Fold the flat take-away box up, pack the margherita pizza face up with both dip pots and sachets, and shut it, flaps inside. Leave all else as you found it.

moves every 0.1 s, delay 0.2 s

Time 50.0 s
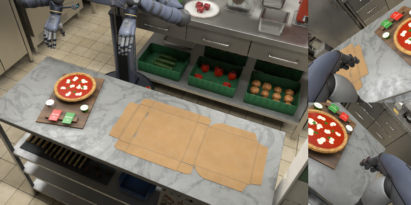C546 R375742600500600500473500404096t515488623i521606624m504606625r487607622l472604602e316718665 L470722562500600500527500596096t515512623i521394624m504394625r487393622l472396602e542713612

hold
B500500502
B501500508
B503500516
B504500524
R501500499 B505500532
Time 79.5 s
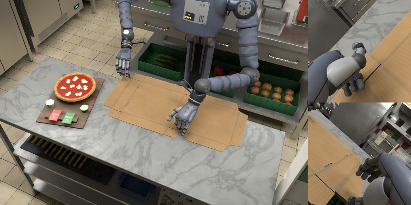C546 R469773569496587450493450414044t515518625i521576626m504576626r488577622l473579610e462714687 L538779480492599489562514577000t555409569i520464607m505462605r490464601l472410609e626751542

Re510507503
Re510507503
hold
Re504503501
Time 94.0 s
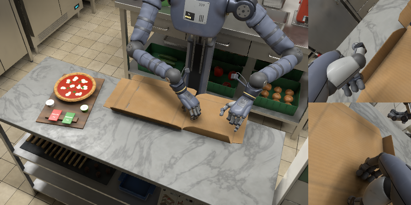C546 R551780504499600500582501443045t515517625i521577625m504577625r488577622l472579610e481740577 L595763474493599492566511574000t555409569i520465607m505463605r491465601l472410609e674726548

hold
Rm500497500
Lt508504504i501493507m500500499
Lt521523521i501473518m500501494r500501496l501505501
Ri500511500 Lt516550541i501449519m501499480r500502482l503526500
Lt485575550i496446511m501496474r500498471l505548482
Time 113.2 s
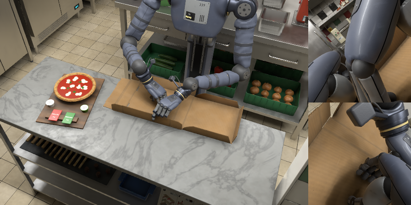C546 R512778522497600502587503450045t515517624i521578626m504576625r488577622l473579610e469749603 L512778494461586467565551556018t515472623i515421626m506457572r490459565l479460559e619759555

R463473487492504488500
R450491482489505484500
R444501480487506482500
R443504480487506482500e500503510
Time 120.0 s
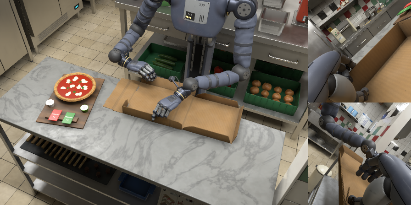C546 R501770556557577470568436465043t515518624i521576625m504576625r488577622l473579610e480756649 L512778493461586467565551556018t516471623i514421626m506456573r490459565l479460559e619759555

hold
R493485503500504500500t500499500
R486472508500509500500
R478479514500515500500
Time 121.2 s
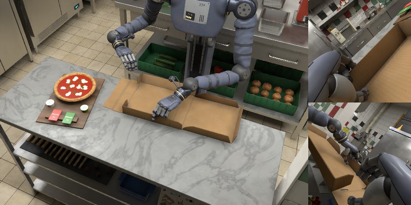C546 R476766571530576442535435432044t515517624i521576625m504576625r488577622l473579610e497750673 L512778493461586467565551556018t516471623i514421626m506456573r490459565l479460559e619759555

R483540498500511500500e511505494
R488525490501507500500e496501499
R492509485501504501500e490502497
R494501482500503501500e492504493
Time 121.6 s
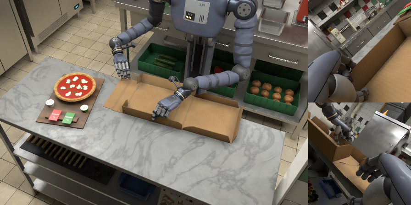C546 R467782572518576438520435427044t515517624i521576625m504576625r488577622l473579610e506752672 L512778493461586467565551556018t516472623i514421626m506456573r490459565l479460559e619759555

R495498482500503500500e494504492
R495488489501504498500e497501498
R497476496501506495500
R499469498499508490500t500501500
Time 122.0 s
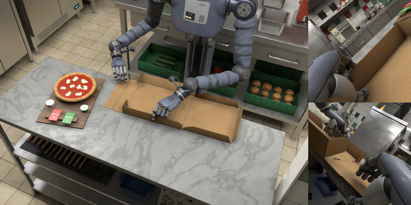C546 R464782565515576437517435425044t515517624i521576625m504576625r488577622l473579610e502753670 L512778493461586467565551556018t516472623i514421626m506456573r490459565l479460559e619759555

R501467498498509487500t499501500
R507466495497509485500t499502500
R514466493498509485500
R520470491497507485500t501504500e509494509
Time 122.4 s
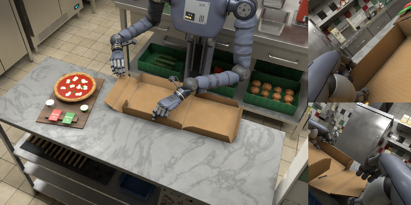C546 R465768564519573434497433426046t514515625i521576625m504576625r488577622l473579610e504751672 L512778493461586467565551556018t515471623i514421626m506456573r490459565l479460559e619759555

R523477490496505485500e503492512
R524485490496502486500t503505500e504495507
R523491491497499489500t504505500
R514496493498499493500
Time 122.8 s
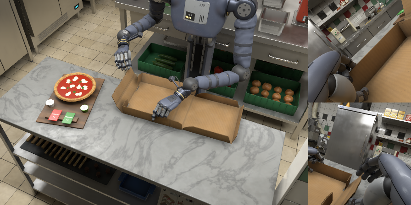C546 R475756560528564428475433430045t512515625i521576625m504576625r488577622l473579610e507749676 L512778493461586467565551556018t515471623i514421626m506456573r490459565l479460559e619759555

R505499496t504504499
Rt504503499
hold
R499504498501500499500t504501500
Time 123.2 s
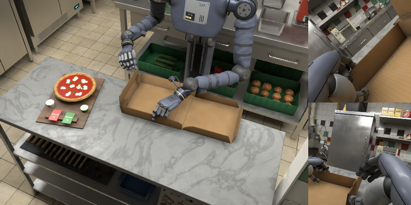C546 R480753559534559427470433432041t514519624i521576625m504576625r488577622l473579610e509749677 L512778493461586467565551556018t516471623i514421626m506456573r490459565l479460559e619759555

R499515497505501494500
R500526497508500489500t503499501
R501530501505495489500t502497501
R502529506501491491500t502496501
R506523516501495494500t501495501
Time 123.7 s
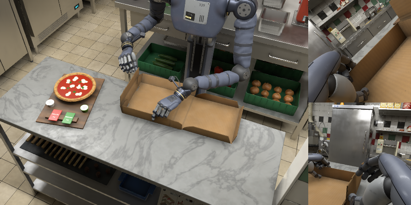C546 R480759558539561431465440428039t516522624i521576625m504576625r488577622l473579610e508749676 L512778493461586467565551556018t516471623i514421626m506456573r490459565l479460559e619759555

R511519523503501497500t498490501e515486519
R512510516503511499500t497493501e521481524
R509503504501520500500t497498500i501499500e526481520
R508500499500524500500t498500500e530483515
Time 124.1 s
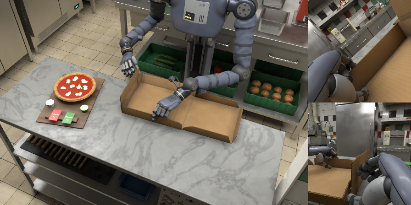C546 R483769565549558435463446424043t518519625i520577625m504576625r488577622l473579610e510747679 L512778493461586467565551556018t516472623i514421626m506456573r490459565l479460559e619759555

R507499498500523500500e530486509
R503497494500515500500i501499500e511492506
R500495490500507500500i501499500e490498503
R497493488499502502500t500501500e492505497
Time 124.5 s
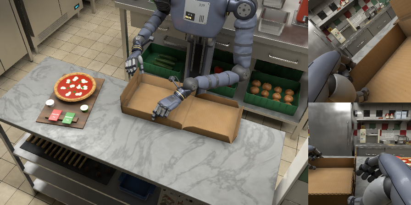C546 R486770566526558423441446440045t515517625i521577625m504576625r488577622l473579610e523739686 L512778493461586467565551556018t516472623i514421626m506456573r490459565l479460559e619759555

R497494487498499504500e498509492
R501496488501493508500e477504498
R504498490505486512500t501503500
R505498491506484513500e444495505
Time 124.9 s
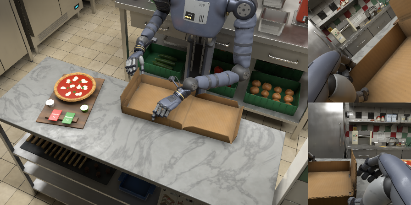C546 R486767563520558421439444444045t514515625i521576625m504576625r488577622l473579610e521740685 L512778493461586467565551556018t515471623i514421626m506456573r490459565l479460559e619759555

R507498491507484513500e469502496
R509499490511485513500t501504499i501501500e498513487
R509501489515487513500e512521480
R507503490516490513500i502502500
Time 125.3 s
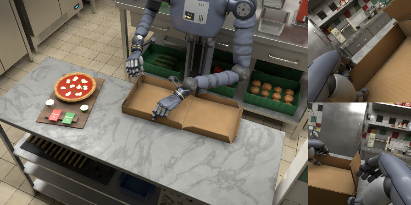C546 R488767561524568431463441428045t515515625i520575625m504576625r488577622l473579610e502739687 L512778493462586467565551556018t515472623i514421625m506456573r490459565l479460559e619759555

R506504491516490513500t501505499
R506504491517490513500t501506500i502502501
R506504491516490512500t501504500i501501501r500498500l500498500
R504504493510494508500t501507500i500498500m501499501r500495500l500495500
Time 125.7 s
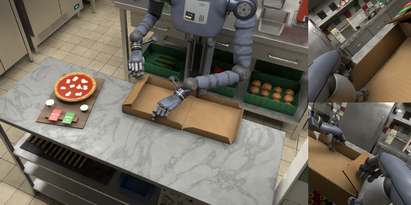C546 R491768559519586452487454412046t515516624i521577625m504576625r488577622l473579610e504747678 L512778493461586467565551556018t514471623i514420625m506456573r490459565l479460559e619759555

Rt501510499i499496499m501499501
R501505497502499500500t500510499
hold
Rt501507499i500499500l500499500
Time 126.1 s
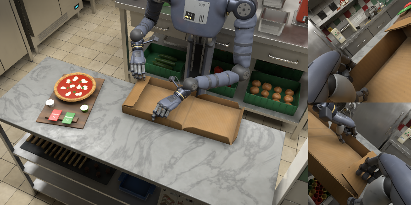C546 R492768558512593466500466406046t515515624i521577625m503575624r488573622l472575610e500751671 L512778493461586467565551556018t514471623i514420625m506456573r490459565l479460559e619759555

Rt501506500
Rt501504500i500501501
Rt500503500m500500501 L500508499
L500490499
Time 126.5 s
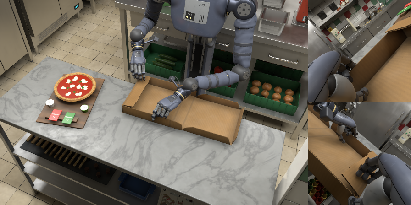C546 R492768558512593466500466406044t515516624i521575625m504575624r488572622l472574610e500751671 L512778493461586467565551556018t514471623i514420625m506456573r490459565l479460559e619759555

Rt500502500i500501500 L501468502501501498500
Ri500502500 L504464517504505494500t500507500i500501500m500500501r500501501l500501501
Rt500502500 L509478536507509488500t500504500
L511492547509512484500
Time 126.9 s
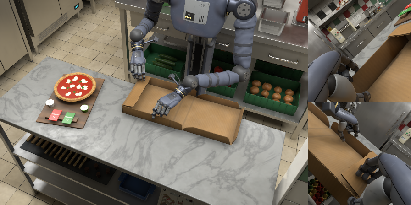C546 R492768557512593466500466406045t515515624i521575625m504575624r488572622l472573610e500752671 L512772494462587468566550556025t515480625i515423626m506456573r490459565l479460559e619758553

L511501550511513482500
Rt501504500i500499500 L511505550511514482500
L511508548511514482500
L509521538509511485500
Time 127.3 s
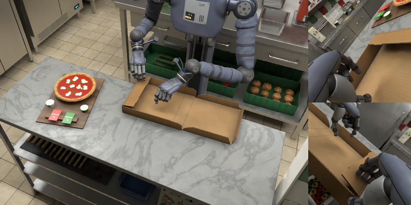C546 R492768557512593466500466406046t515515625i521577625m503575624r488572622l472573610e500752671 L517766513479596484583526549029t515483625i515423626m506456574r490460566l479461559e622755547

L505534526507507490500
L503532514504504495500
L501522504
L500517499
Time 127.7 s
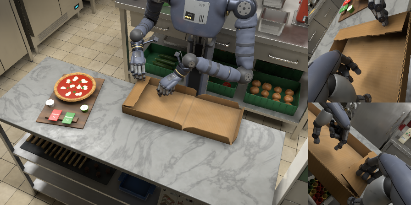C546 R492768557512593466500466406045t515515625i521577625m503575624r488572622l472573610e499752671 L522775531498600499593502536029t515483625i515423626m506456574r490460566l479461559e620755546

L500518499501500499500
Rt500502500m501500501 L501520499
hold
Ri500501500 Lt502497500i501499500
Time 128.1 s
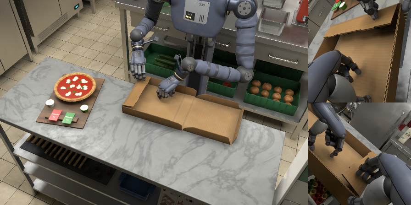C546 R492768558512593466500466406045t515516625i521576625m503576624r488572622l472573610e500751671 L521780533499600500594501535031t514486624i514423625m506456574r490460566l479461559e621755547

Rt500501500 Lt502496500
R500504498502499500500
R500504499503491501500 Lt502495501
R500504500503481503500i500499500r500499500l500499500e456491497 Li501499501
R499504501503476504500m500499501r500505500l500505500e448488495 Lt502494501
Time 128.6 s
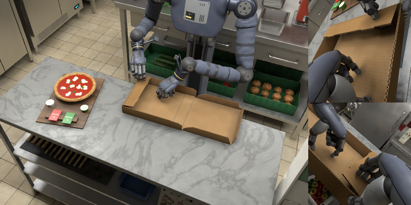C546 R492768558512594467502466406045t515516625i521577625m504577624r488572622l472573610e499751671 L521780532499600500594501534031t514486624i515423625m506456574r490460566l479461559e620755547

R499504501504476505500e449486491 Lt503494501
R499505500503475504500e453484487
R498505499501475503500m501499501e458484485 Lt503493501i501498501
R495504500501475503500e463487483 Lt503493501
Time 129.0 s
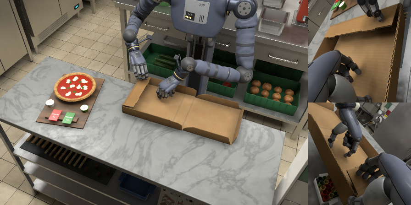C546 R492768559515595474536471412045t515517625i521577625m503577625r488576622l472578610e479747669 L521780532500600500594500535031t514486624i515423625m506456574r490460566l479461559e620755547

R495504499501475503500m502499501 Lt503492500
R497505496502477504500
R499505493504480505500
R500506492506481505500 Lt503492500
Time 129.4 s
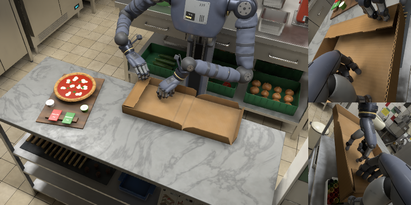C546 R491769559518596480567473431045t515517625i521576625m504577625r488577622l472578610e463741662 L522780532500600500594500534031t515485625i515423626m506456574r490460566l479461559e620755547

R500506491506482506500m501500502 Lt503492500
R500508490507486509500 Lt503491500
R499510489509490512500m500505504
R499511489510494516500m500508504 Lt503491499i501499500
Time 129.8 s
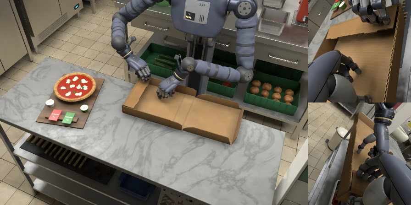C546 R492769557514598490585483450041t515517625i521576625m505571623r488577622l472578610e455740649 L522780532500600500594500534031t515485625i515423626m506456574r490460566l479461559e620755547

R499512490510497518500m499507503 L501520499
R498512492509499518500m499505502
R498511493508500517500m499503501
R497511495508500516500m499501500 Lt503490500i500499500
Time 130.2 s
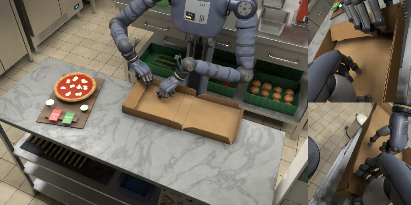C546 R492773554491600504590510457045t515517625i521576625m505578627r488577622l472578610e452740634 L522780532500600500594500534031t515485624i515422625m506456574r490460566l479461559e620755547

R496512495507501515500
R496510495505501510500
Li500501500
Rm499508502
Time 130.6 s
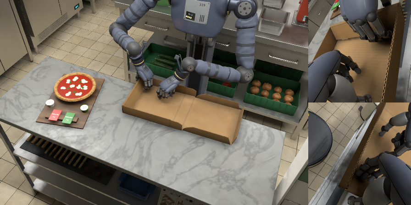C546 R491776554469594515585534459042t515517625i521576625m505573625r488577622l472578610e453741624 L522780532500600500594500534030t515484624i515421625m506456574r490460566l479461559e621755547

Rm498509502
R496503496t500504500i500497500m499505502r500496500l500498500
R495503496500500501500t500506500i500495500m499502501r500495500l500497500 Li500502501
R494504496501501502500i500495500r500495500l500497500 Lt504490500
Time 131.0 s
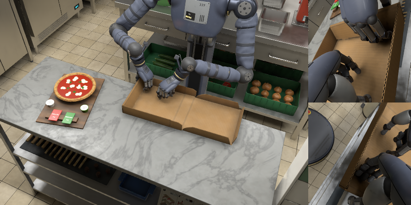C546 R491776554468593516584536460042t515517625i521576625m505573624r488577622l472578610e453741622 L522780532500600500594500534030t515484624i515422625m506456574r490460566l479461559e620755547

R494503497502501504500t500505500i500495500r500495500l500496500
R494503497502501506500t500505500i500495500r500495500l500496500
R494502497502500506500t500505500i500498500r500499500l500496500 Lt504489499
R493501497502500505500t500504499i500497500m500500501r500499500l500496500
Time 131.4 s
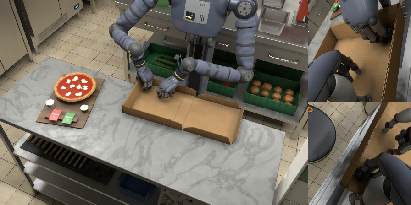C546 R490777554464592517583540461034t515523625i521571626m504573624r488571622l472574610e453741621 L522780532499600500594500534030t515485625i515422626m506456574r490460566l479461559e621755547

R493501498t500507498i500496499m500499500r500498499 Li501502500
R492501498r500498499
R490501499 Lt504489499
R489501500m500496499
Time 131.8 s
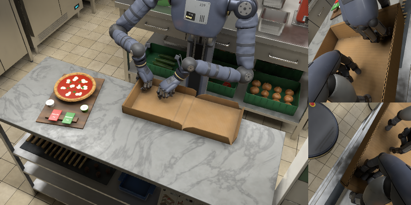C546 R489776554460590519581545462031t516527624i521571626m504575625r488572622l472570610e453741619 L522780532499600500594501534030t515484624i515422626m506456574r490460566l479461559e621755547

R490501500500501500500m500496499r500499500
R489502500 Li500503499
R489502500500501500500r500498500
Rr500498499
